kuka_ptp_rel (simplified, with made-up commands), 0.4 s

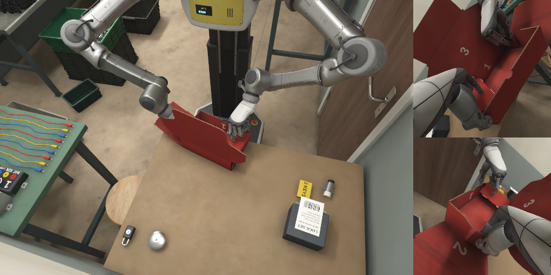R joints 64 47 -97 115 54 -28 12, 499 -36 892, -1 1 -100, 14 99 1, 0, tips 17 43 133, 18 55 135, 7 49 68, -11 47 60. L joints 67 59 -124 132 -14 -69 99, 467 184 919, 23 18 -96, -85 51 -11, 38, tips 12 -13 134, 16 -88 135, 7 -47 80, -11 -44 71. Torso joints 842. Base. Camera 1036 279 1808, -49 -21 -84, -28 96 -7

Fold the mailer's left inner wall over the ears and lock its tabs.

R: PTP_REL {A1 0.00, A2 -0.02, A3 0.02, A4 0.02, A5 -0.03, A6 -0.05, A7 0.04}
L: PTP_REL {A1 6.00, A2 -6.55, A3 1.92, A4 0.05, A5 25.00, A6 -6.41, A7 -3.81}
L: GRIP(32.0)
L: SET_thumb({thumb_x -0.5, thumb_y -5.1, thumb_z 0.0})
L: SET_index({index_x -0.1, index_y 5.4, index_z -0.2})
L: SET_ring({ring_x 0.0, ring_y 0.0, ring_z -1.1})
